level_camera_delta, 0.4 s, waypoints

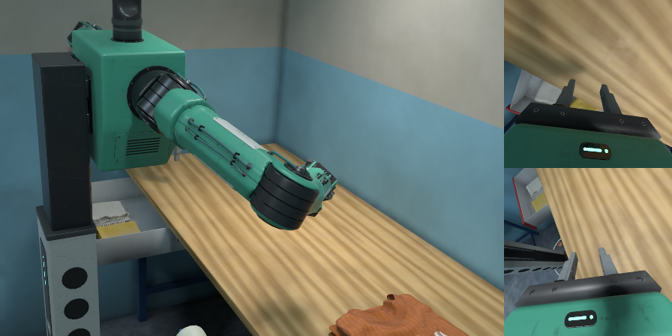R 128 689 1376, -30 77 56, 95 22 20, 42. L -256 782 2031, 0 100 0, 78 0 -63, 50. Base. Camera 1696, 2 37 93, 100 -6 0

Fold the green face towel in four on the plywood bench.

R500500500500500500500 L634500584500470499500 B500500500
